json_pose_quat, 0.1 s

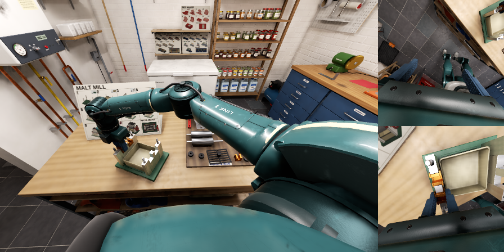R 550 27 105, -1 1 -100, -79 -62 0, 23. L 298 271 368, 0 0 -100, 0 -100 0, 110. Base. Head -32 43. Camera 100 -44 555, 62 -39 -68, -53 -85 0
{"right": {"position": [0.550, 0.027, 0.105], "rotation": [0.001, -0.900, 0.436, 0.004], "gripper": 0.023}, "left": {"position": [0.298, 0.271, 0.368], "rotation": [0.001, -1.000, -0.001, 0.002], "gripper": 0.110}, "base": [0.000, 0.000, 0.000], "head": [-0.556, 0.749]}

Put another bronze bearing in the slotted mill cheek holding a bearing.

{"right": {"position": [0.550, 0.027, 0.100], "rotation": [0.002, -0.900, 0.436, 0.004], "gripper": 0.000}, "head": [-0.553, 0.748]}
